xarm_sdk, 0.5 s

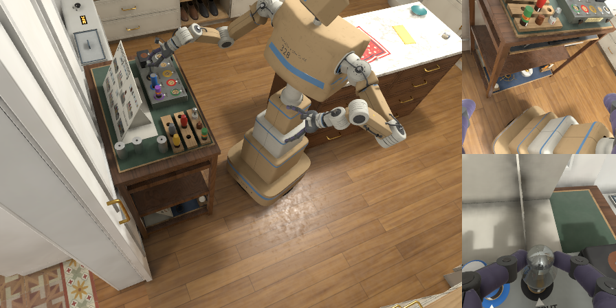R 574 -540 1047, 70 -36 -61, -45 -89 0, 20, tips 0 -17 145, 0 19 146. L 354 222 1148, 26 -69 -67, -61 -66 44, 126, tips 0 75 146, 0 -74 147. Base. Camera 1156 627 2224, -40 -35 -85, -75 65 8
right.set_servo_cartesian([574.5, -540.0, 1047.3, 179.8, -52.3, -26.9])
right.set_gripper_position(134)
right.move_thumb(0.0, -17.3, 144.7)
right.move_index(0.0, 19.1, 145.6)
left.set_servo_cartesian([353.8, 221.9, 1147.9, 146.8, -36.4, -21.7])
left.set_gripper_position(850)
left.move_thumb(0.0, 74.6, 146.0)
left.move_index(0.0, -74.1, 146.5)
base.move(0.0, 0.0, 0.0)

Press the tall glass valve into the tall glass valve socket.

right.set_servo_cartesian([575.0, -539.9, 1039.6, 179.6, -52.0, -26.8])
right.set_gripper_position(36)
right.move_thumb(0.0, 14.9, 126.2)
right.move_index(0.0, -26.5, 115.2)
left.set_servo_cartesian([354.4, 221.8, 1147.7, 146.8, -36.3, -21.7])
